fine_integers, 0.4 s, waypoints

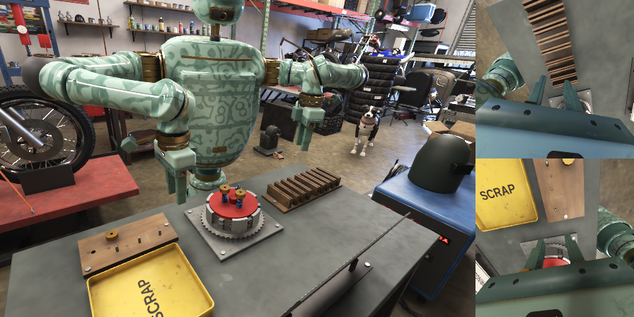R 480 -226 985, 0 0 -100, -97 -24 0, 38. L 416 171 1041, -1 1 -100, 95 -31 -1, 34. Base. Camera 951 -299 1304, -81 39 -43, 40 91 6
48025,-22582,98465,-24746,19312,-17,3831,41606,17088,104074,-25302,-18431,101,3410,0,0,0

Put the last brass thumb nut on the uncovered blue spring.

46486,-30198,96827,-28360,13407,-143,3831,41619,17097,104073,-25296,-18426,90,3409,18,7,2
